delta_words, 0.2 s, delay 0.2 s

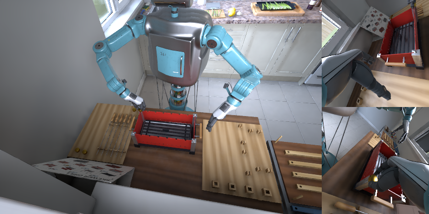R -192 761 638, 0 100 0, 94 0 -34, 9, tips 16 34 124, 15 70 125, 6 45 63. L 236 704 471, 0 100 0, 81 0 58, 96, tips 15 13 123, 21 -104 125, 4 -106 125. Base. Camera 921, -6 76 64, 100 8 0

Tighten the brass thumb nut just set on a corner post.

R right 9 up 3 near 6 cw 15 close 9t502528488i504475492m500500500 L right 0t500500500i501498499m501500499 B500500500
